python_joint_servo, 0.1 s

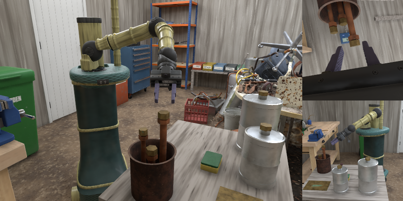R joints -70 69 -66 96 -143 -9 -145, 680 209 288, 78 -33 -53, 39 92 0, 44. Torso joints 691. Camera 1297 -22 500, -91 27 -31, 29 96 0
arm.servo_j([-1.217, 1.202, -1.145, 1.677, -2.490, -0.152, -2.530])
arm.gripper.move(0.044)
torso.move(0.691)

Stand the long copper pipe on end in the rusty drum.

finish()
